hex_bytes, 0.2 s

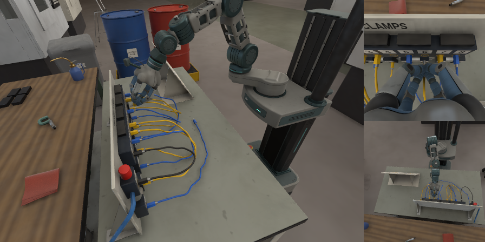R -218 410 638, -56 81 -18, 32 42 85, 1, tips 0 -6 157, 10 0 159, 0 14 160, -14 0 160. Base. Camera 632, -4 65 76, 100 6 0

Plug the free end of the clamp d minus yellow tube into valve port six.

8647B483F80D7F57EAFFF800800800800800800800800800800800800800800800
